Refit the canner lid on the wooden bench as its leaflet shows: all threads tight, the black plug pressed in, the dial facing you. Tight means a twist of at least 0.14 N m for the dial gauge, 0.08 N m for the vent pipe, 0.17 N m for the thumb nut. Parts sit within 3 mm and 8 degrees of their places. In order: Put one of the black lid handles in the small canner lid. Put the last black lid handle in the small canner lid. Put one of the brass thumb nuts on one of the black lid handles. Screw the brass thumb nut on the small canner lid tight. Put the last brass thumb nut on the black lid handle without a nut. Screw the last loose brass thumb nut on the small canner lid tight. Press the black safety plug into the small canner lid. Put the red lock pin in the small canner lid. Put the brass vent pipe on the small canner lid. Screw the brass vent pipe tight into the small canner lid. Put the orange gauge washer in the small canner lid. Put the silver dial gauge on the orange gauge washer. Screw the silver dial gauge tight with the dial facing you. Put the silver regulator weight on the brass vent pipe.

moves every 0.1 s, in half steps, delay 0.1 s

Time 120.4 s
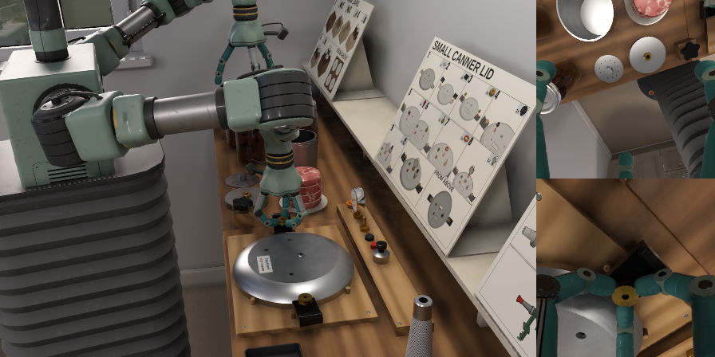C525 R500661530500600500595500532020t500481632i515509632m485508632e500569468 L484594595500600500528500404142t500582647i571459647m429459647e435548644

R498498500500562500500
R498496500500600500500t500511493m516492488
R498496500500622500500
R498496500500630500500
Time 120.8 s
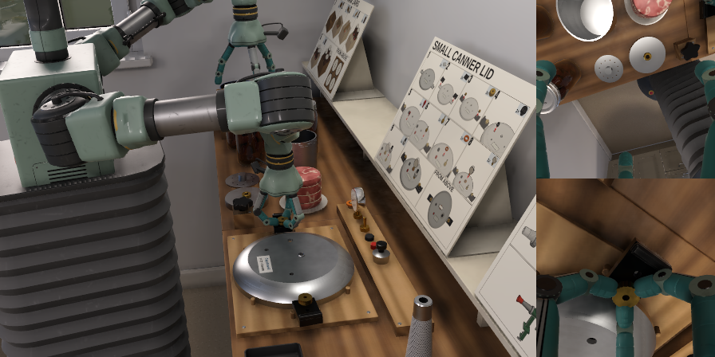C525 R500662530500600500600500507018t500483631i515509631m486507631e501570468 L484594595500600500528500404142t500582647i571459647m429459647e435548644

R498496500500632498500
R498496500500632500500
R498496500500632500500
R498496500500632500500
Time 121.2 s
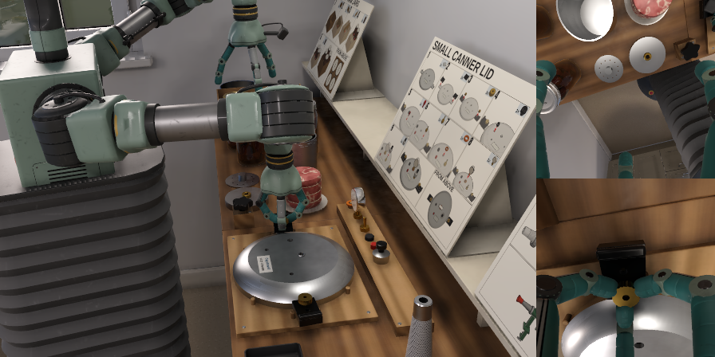C525 R500662530500600500579500439018t500483631i515509631m486507631e501575466 L484594595500600500528500404142t500582647i571459647m429459647e435548644

R500496500498632500500
R500498498498632500500
R500498498500632500500
R500498498500632498500
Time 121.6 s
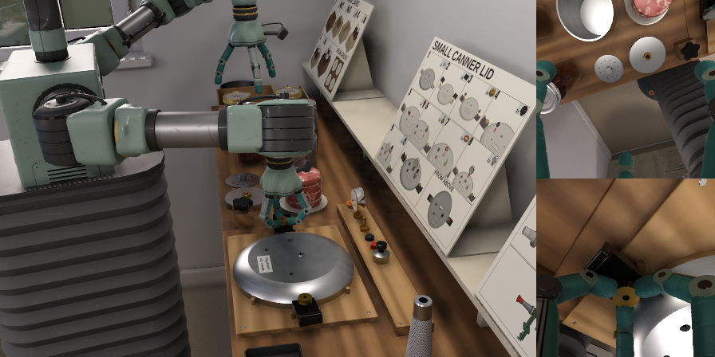C525 R500662530500600499518500402018t500483631i515509631m486507631e501580464 L484594595500600500528500404142t500582647i571459647m429459647e435548644

R500498498500632500500
R500498498498632500500
R500498498500632500500
R500496496498632500500
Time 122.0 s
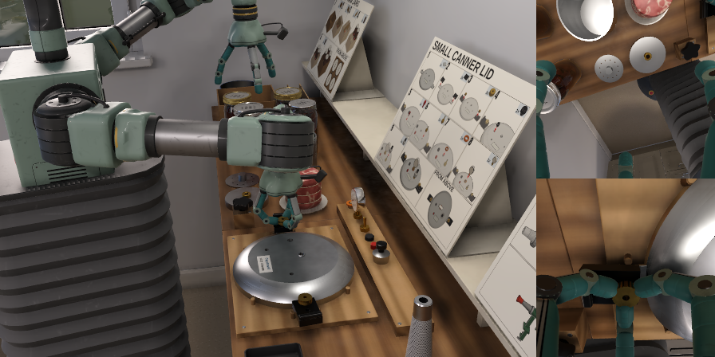C525 R500662531499600500447500415018t500483631i515509631m486507631e500585462 L484594595500600500528500404142t500582647i571459647m429459647e435548644

R500498496500632500500
R500498496500622500500
R500498496500604500500
R498498496500584500500
